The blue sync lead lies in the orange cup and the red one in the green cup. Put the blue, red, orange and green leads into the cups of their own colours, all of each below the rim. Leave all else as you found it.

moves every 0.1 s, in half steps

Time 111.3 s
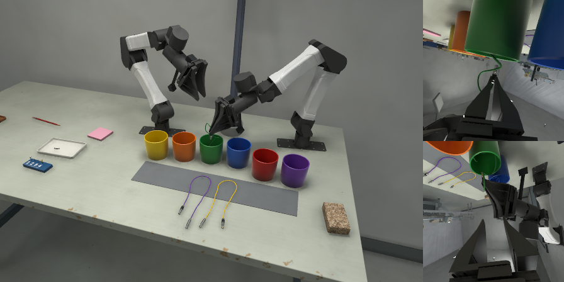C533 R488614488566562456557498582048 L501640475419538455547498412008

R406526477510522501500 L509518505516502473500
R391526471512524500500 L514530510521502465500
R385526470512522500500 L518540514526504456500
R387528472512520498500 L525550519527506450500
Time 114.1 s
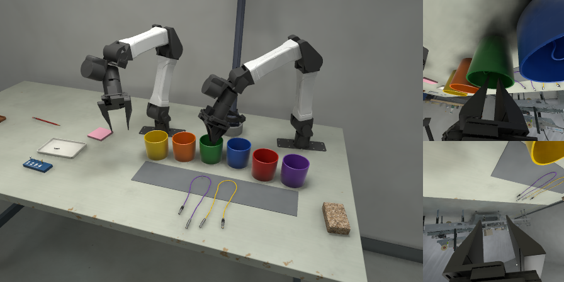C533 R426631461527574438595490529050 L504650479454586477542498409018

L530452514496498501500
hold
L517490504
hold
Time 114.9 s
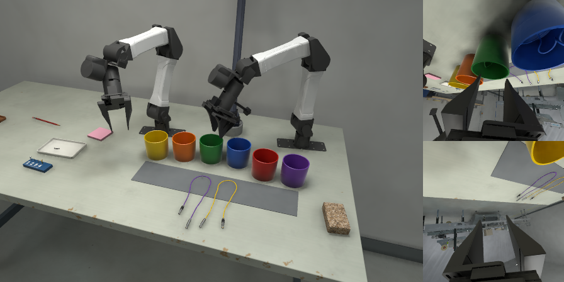C533 R426631461527574438595490529050 L509644480454585475544497410050

L606492450499478496500
L622488446501478496500
L630488447501478496500
L632486451503480495500
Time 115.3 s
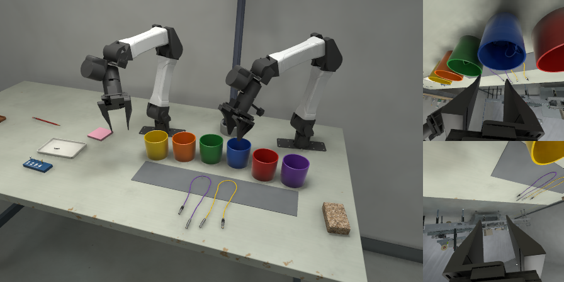C533 R426631461527574438595490529050 L525641471457585468556497417050

L635486452503480495500
L637486454505480495500
L639486454505480495500
L637484454506480497500
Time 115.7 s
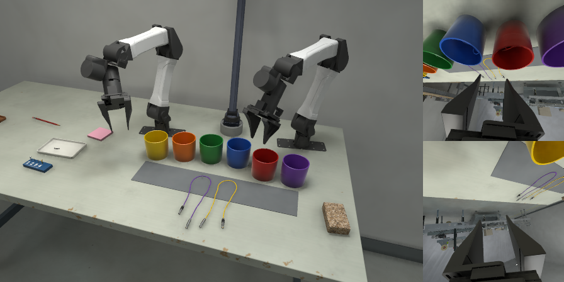C533 R426631461527573438595490529050 L545638461463584462569497427050

L633482453506482497500
L629482455506484499500
L625484456506486499500
L623480456506488501500
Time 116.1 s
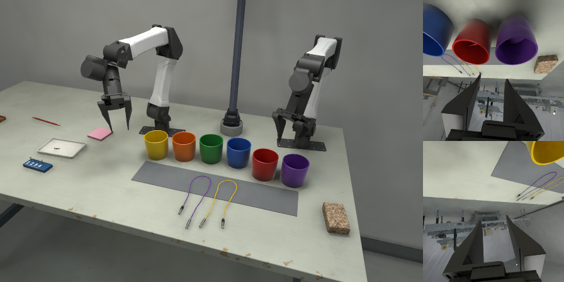C533 R426631461527573438595490529050 L567635452470585456580497440050

L621480454505488503500
L618480453505488503500
L614482453503488504500
L599486459503492504500
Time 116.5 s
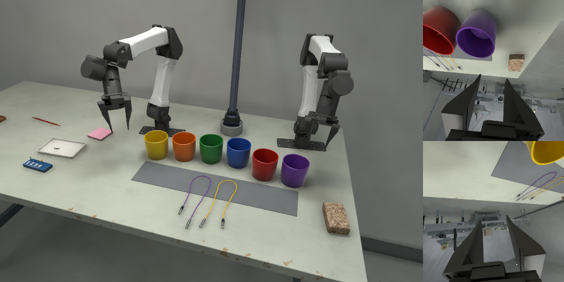C533 R426631461527573438595490529050 L587632443476585453588499453050

L580488466501496504500
L549492479
L523494491
L506498499500506502500
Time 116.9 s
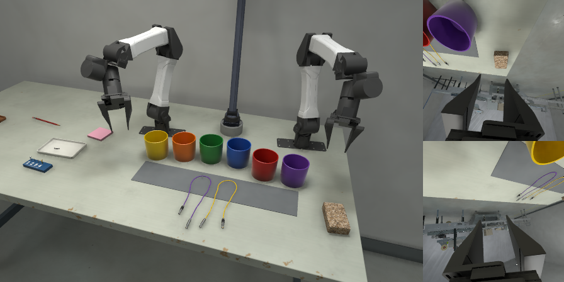C533 R426631461527573438595490529050 L598630438478585452590499457050

hold
L497500505502504502500
L496500503
hold
hold
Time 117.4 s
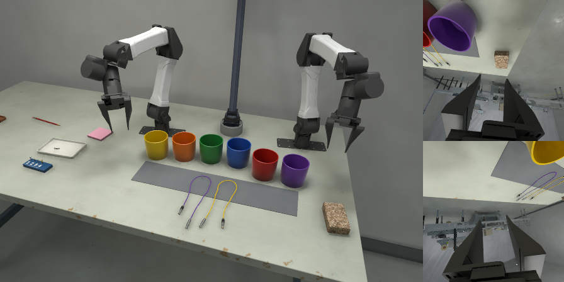C533 R426631461527573438595490529050 L598630438477585452590500456050

hold
hold
hold
hold
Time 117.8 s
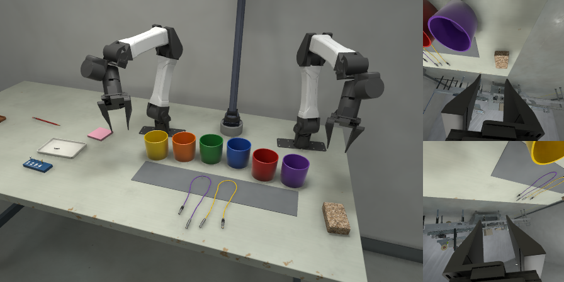C533 R426631461527573438595490529050 L598630438477585453590500456050

hold
hold
hold
hold
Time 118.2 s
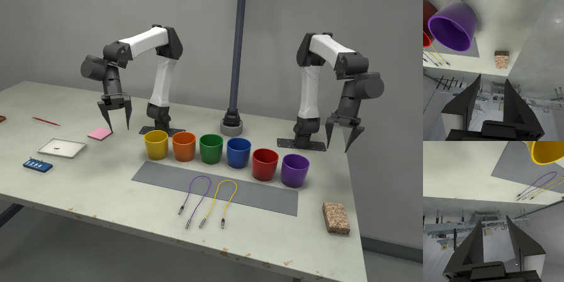C533 R426631461527573438595490529050 L598630438477585453590500456050

done
